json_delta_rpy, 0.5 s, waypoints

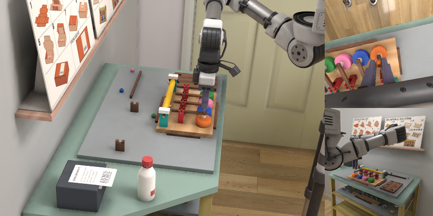R 520 226 109, 0 -1 -100, -18 98 -1, 15. Base. Camera 226 1707 953, 24 -83 -50, -95 -31 4

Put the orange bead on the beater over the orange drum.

{"arm": {"position": {"x": -0.1, "y": 1.0, "z": -11.5}, "grip": 0.09}}
